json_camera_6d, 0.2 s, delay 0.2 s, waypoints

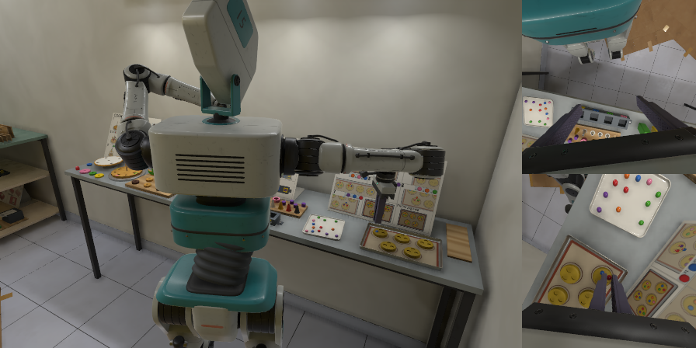R 457 176 1236, -1 93 38, 7 -38 92, 11. L -126 6 1164, -1 93 38, -99 -5 9, 128. Base. Camera 688, 1 -93 -38
{"right": {"position": [0.457, 0.176, 1.236], "rotation": [-0.997, -0.039, 0.059, 0.069, -0.377, 0.924], "gripper": 0.011}, "left": {"position": [-0.126, 0.006, 1.164], "rotation": [-0.103, 0.373, -0.922, -0.995, -0.045, 0.093], "gripper": 0.128}, "base": [0.000, 0.000, 0.000]}

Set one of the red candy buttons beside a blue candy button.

{"right": {"position": [0.480, 0.184, 1.233], "rotation": [-0.998, -0.030, 0.063, 0.069, -0.375, 0.925], "gripper": 0.009}, "left": {"position": [-0.126, 0.006, 1.164], "rotation": [-0.103, 0.373, -0.922, -0.995, -0.046, 0.093], "gripper": 0.128}, "base": [0.000, 0.000, 0.000]}
